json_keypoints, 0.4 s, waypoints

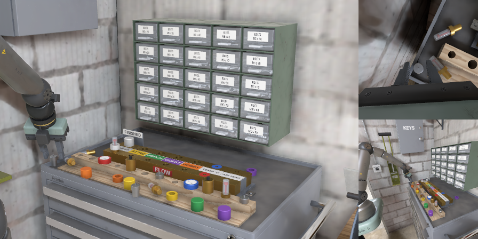R 501 323 28, 33 18 -93, 48 -88 0, 35. Camera -329 -656 493, 81 52 -28, 54 -84 0
{"arm": {"points": [461.6, 300.8, 138.7, 488.2, 347.1, 27.7, 514.6, 298.7, 27.6]}}

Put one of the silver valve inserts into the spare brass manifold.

{"arm": {"points": [461.7, 301.6, 138.9, 492.5, 339.7, 27.7, 510.3, 306.1, 27.6]}}
